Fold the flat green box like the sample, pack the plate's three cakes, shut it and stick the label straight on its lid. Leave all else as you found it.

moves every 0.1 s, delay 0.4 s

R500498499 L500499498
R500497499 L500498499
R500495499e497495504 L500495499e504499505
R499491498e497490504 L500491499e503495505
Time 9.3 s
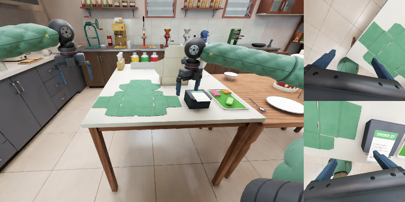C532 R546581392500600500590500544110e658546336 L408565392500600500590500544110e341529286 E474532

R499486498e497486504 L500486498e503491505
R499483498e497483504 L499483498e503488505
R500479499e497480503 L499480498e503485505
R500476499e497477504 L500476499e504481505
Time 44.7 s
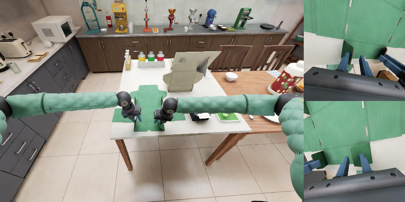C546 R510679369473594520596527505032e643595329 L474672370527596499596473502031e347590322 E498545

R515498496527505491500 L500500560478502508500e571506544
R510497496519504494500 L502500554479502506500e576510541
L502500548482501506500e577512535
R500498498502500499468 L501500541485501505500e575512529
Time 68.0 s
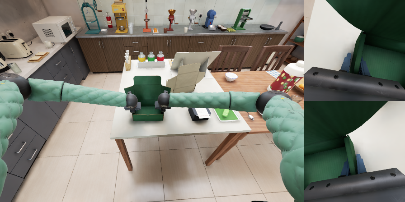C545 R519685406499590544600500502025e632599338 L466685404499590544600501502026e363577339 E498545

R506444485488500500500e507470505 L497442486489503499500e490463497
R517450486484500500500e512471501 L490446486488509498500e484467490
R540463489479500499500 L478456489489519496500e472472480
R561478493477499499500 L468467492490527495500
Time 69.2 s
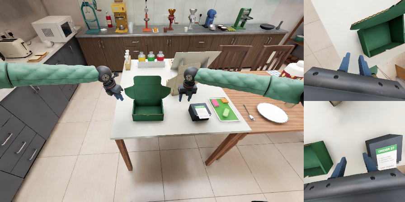C546 R561658402499600500600501503050e655578323 L446647397525596509581485444026e338554318 E498545

R568508518 L504496523513526485500
R567512517 L505496523514525485500
R560516516e500505498 L505497520513522486500e511528510
R549520513e496506504 L504498516510518489500
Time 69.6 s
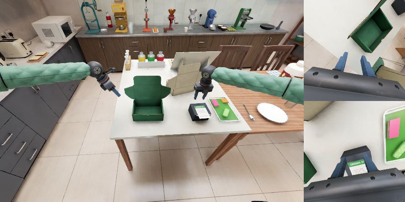C546 R590661410499600499600501503050e665576313 L443643404544590505548481415040e333559313 E498545

R541521511 L502498511507513492500
R533520508 L500498506505508495500
R521513505 L499498502
R512506502 L500497500501501499500
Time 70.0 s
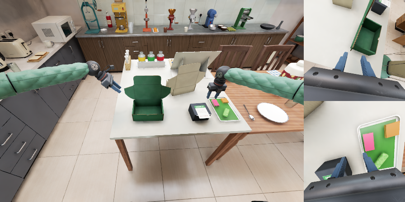C546 R616667417499600499600501503050e669576307 L445642414563578502514491401040e334570314 E498545

R505501501
R502500500
hold
hold
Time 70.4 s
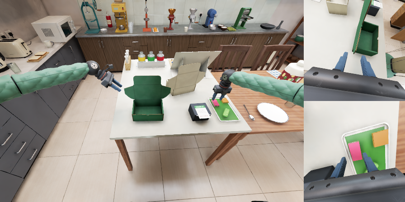C546 R629675420499600499600501503050e669579306 L446642416567574499503496400040e336574314 E498545

hold
hold
hold
hold
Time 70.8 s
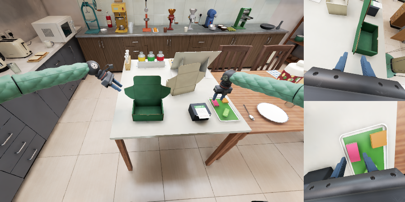C546 R630676421499600500600501503050e669579306 L446642416568574499503496400040e336574315 E498545

R499497498
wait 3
R498508499500499499500
R497519500
R497523499
R499518500501500500500
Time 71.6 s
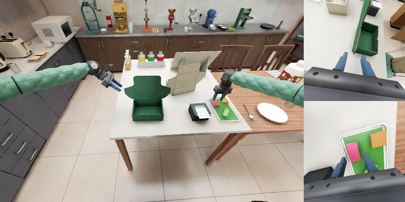C546 R630676421499600500600501503050e669579306 L446642416568574499503496400040e336574315 E498545

R503510499
R507502499
R506500499e493503509
R502502499e492503510
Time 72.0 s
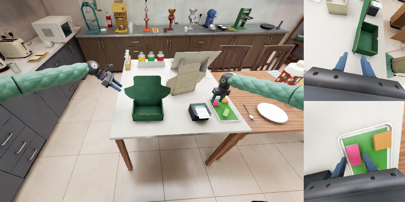C546 R629682421500600499600500504050e667582307 L446642416568574499503496400040e336575315 E498545

R499501499
hold
L499499499
R499498499500500500497
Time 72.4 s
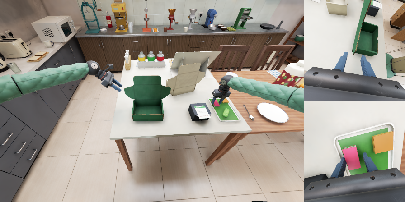C546 R631686421500600500600500504051e667583307 L446642416568574499503496400040e336574315 E498545

R499498499500500500496
hold
R500498499500500500497
hold
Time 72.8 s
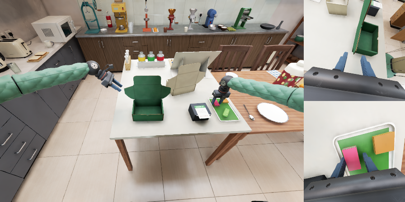C546 R631686421500600500600500504050e667583307 L446642416568574499503496400040e336574315 E498545

R499498499500500499497
hold
R499498499500500500497
hold
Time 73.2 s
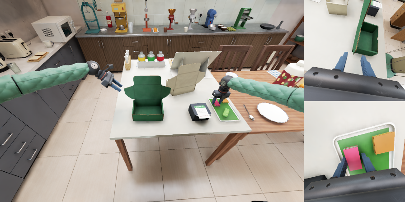C546 R631686421500600500600500504043e667583308 L446642416568574499503496400040e336575315 E498545

R499498499500500500497
hold
hold
hold
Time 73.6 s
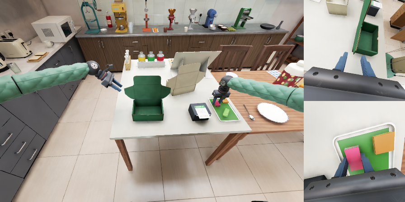C546 R631687421500600500600500504038e667583308 L446642416568574499503496400040e336575315 E498545

R499498499500500500497
hold
hold
hold
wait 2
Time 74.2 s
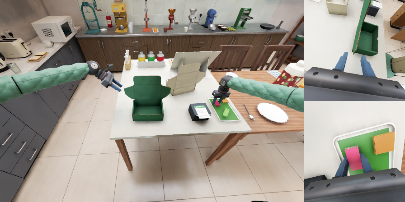C546 R631687421500600500600500504034e666583308 L446642416568574499503496400040e336575315 E498545

R500498498501500500497
R500498498501500500496
R499497499500500500508
R499489499
R498479499500500500508
R490468496
R479461493
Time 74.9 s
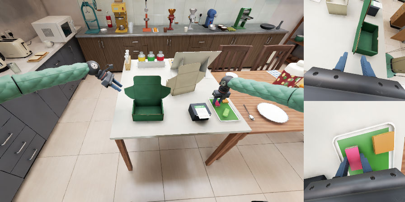C546 R631687421500600501600500504033e667583307 L446642416568574499503496400040e336575315 E498545

R460461488e497489508
R445466484e493490513
R435474481
R433479480
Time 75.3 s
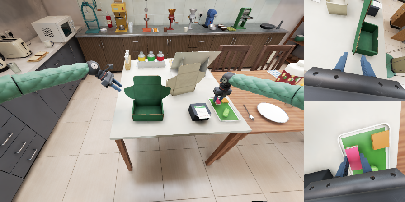C546 R629678420500600500600500504033e668581306 L446642416568574499503496400040e336574314 E498545

R431484480
R430487480e480504525
R431489479500501500500e477504528
R430490479e474505530
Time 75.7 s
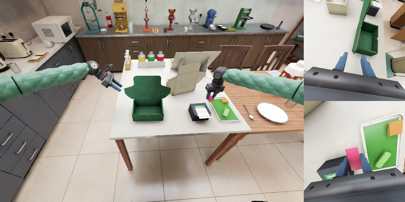C546 R607665414500600501600500504033e669576307 L446642416568574499503496400040e336575315 E498545

R429491479
R431491480
R431493482e464509534
R429494485e458510537
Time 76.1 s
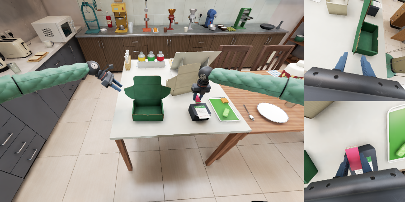C546 R578660406500600501600499503033e664576314 L446642416568574499503496400040e336574315 E498545

R430495490e455510537
R432498494e452511536
R434499498500501500500e448512535
R432501500e443512535
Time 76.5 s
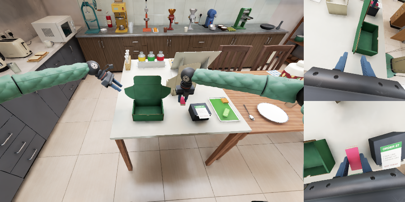C546 R549658399500600501600500503033e653579325 L446642416568574499503496400040e337575315 E498545

R435501502e443511531
R434501502e440511529
R433501502e438512526
R436503501e440511522
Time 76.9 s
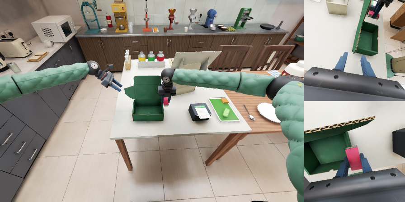C546 R521658397501600500600499502033e635582340 L446642416568574499503496400040e337575314 E498545

R447508500e447513516
R462512499e459513510
R481510499e475510505
hold
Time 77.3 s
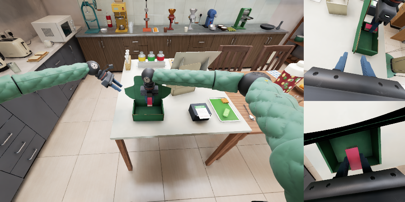C546 R493659399501600500600499502033e612585351 L446642416568573499503496400040e337574314 E498545

hold
hold
hold
hold
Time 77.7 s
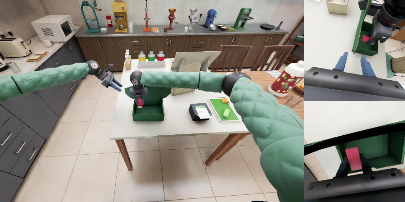C546 R479663399501600500600499502033e598589356 L447642416568573499503496400040e338574314 E498545

R501499499
R502499499
hold
hold
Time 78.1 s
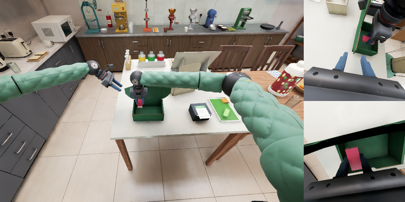C546 R479663399501600500600499502033e597589356 L447642416568574499503496400040e337574314 E498545

hold
hold
R501516499
R501534499
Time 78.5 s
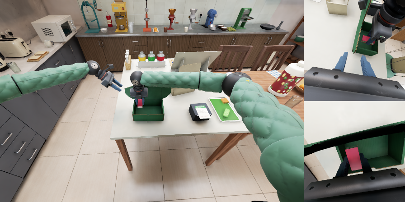C546 R480663399501600500600499502033e597589356 L447642416568573499503496400040e338574314 E498545

R501544499
R502540500e489522496
R502531499e490516497
R502521499e491512498
R500511499
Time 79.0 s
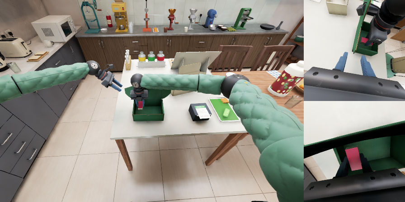C546 R480670399501600500600499502033e596593355 L447642416568573499503496400040e337574315 E498545

R501508499500500500512
R501504499
R501501499
hold
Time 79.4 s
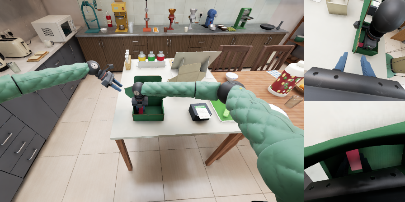C546 R480684399501600500600499502033e594599354 L447642416568573499503496400040e338574314 E498545

hold
hold
hold
R501486499
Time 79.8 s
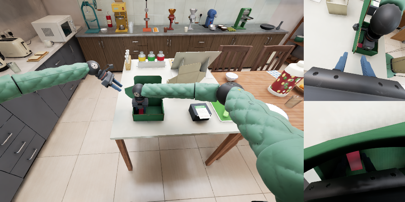C546 R480687399501600500600499502045e594601353 L447642416568573499503496400040e338574314 E498545

R501471499
R501455499e501481506
R503449498500500500515e502477507
R513447499e511476504
R527454498500499500500e523479499
R548470497500498500500e540485490
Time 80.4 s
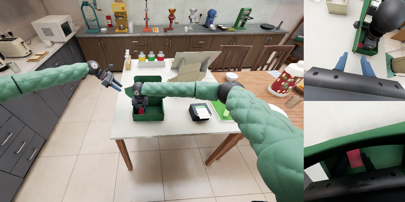C546 R480682399501600500600499502045e595598354 L447642416568573499503496400040e338574314 E498545

R565485497500497500500e552491482
R575495496499497500500e557494476
R573497496499497500500e553496474
R573497497500497500500e551494472
